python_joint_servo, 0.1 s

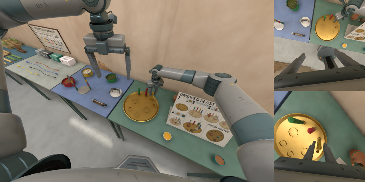R joints 77 19 -96 76 81 -77 41, 677 -82 96, 0 0 -100, 31 -95 0, 35. L joints 117 38 -88 121 -63 94 -95, 456 148 470, 0 0 -100, 0 -100 0, 128. Torso joints 816. Base. Camera 136 9 739, 66 7 -75, 10 -99 0
right.servo_j([1.349, 0.325, -1.676, 1.322, 1.406, -1.350, 0.715])
right.gripper.move(0.035)
left.servo_j([2.035, 0.664, -1.545, 2.118, -1.096, 1.643, -1.665])
left.gripper.move(0.128)
torso.move(0.816)
base.move(0.000, 0.000, 0.000)

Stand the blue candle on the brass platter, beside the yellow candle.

right.servo_j([1.351, 0.328, -1.675, 1.330, 1.404, -1.351, 0.721])
left.servo_j([2.037, 0.665, -1.544, 2.122, -1.095, 1.643, -1.663])
